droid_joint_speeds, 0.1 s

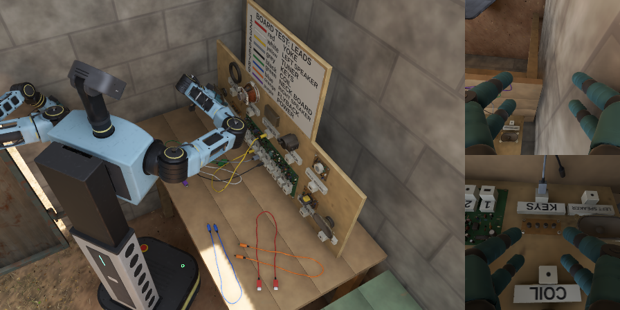R joints 77 25 -79 94 37 -102 4, 590 -134 212, 56 -36 -74, 54 84 0, 45, tips 18 -31 131, 19 30 131, -19 30 131, -19 -30 131. L joints 83 148 -89 138 111 -62 -135, 243 435 197, 42 -23 -88, 50 87 1, 65, tips 19 40 131, 19 -41 131, -19 -41 131, -19 41 131. Torso joints 709. Base. Camera -553 -729 1318, 60 28 -75, 42 -91 0

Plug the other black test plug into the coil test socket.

[-0.29, 0.06, 0.18, 0.13, 0.46, 0.01, -0.04, 0.60, 0.000, 0.000, 0.000, 0.000, 0.000, 0.000, 0.000, 0.000, 0.000, 0.000, 0.000, 0.000, 0.00, 0.00, 0.00, 0.00, 0.00, 0.00, 0.00, 0.41, 0.000, 0.000, 0.000, 0.000, 0.000, 0.000, 0.000, 0.000, 0.000, 0.000, 0.000, 0.000, 0.000, 0.000, 0.000, 0.00]
